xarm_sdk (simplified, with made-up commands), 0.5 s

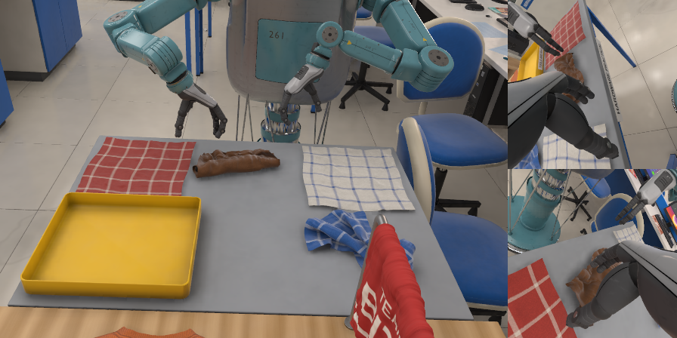R 468 -229 83, 15 -8 -99, -41 90 -14, 86, tips 15 -4 124, 21 97 125, 4 97 125. L 333 42 86, 3 25 -97, -44 87 21, 86, tips 15 4 125, 22 -97 126, 4 -97 125. Base. Camera 1505 -64 685, -83 -1 -56, -5 100 5
right.set_servo_cartesian([467.9, -228.9, 83.2, -172.1, 5.8, -155.0])
right.set_gripper_position(762)
right.move_thumb(15.0, -3.8, 124.3)
right.move_index(21.5, 97.3, 125.4)
right.move_middle(4.1, 97.2, 125.2)
left.set_servo_cartesian([332.9, 42.4, 86.1, 168.0, 8.0, -154.8])
left.set_gripper_position(759)
left.move_thumb(14.9, 3.8, 124.6)
left.move_index(21.6, -96.7, 125.5)
left.move_middle(4.0, -97.4, 125.1)
base.move(0.0, 0.0, 0.0)

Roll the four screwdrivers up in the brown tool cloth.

right.set_servo_cartesian([468.9, -229.8, 82.3, -172.1, 5.9, -155.0])
right.move_thumb(15.1, -3.7, 124.3)
right.move_index(21.4, 97.5, 125.4)
right.move_middle(4.2, 97.4, 125.2)
left.set_servo_cartesian([333.8, 41.9, 85.4, 167.9, 8.0, -154.8])
left.move_thumb(14.9, 3.7, 124.6)
left.move_index(21.5, -96.9, 125.5)
left.move_middle(4.1, -97.6, 125.1)
base.move(-28.9, 2.0, 2.3)
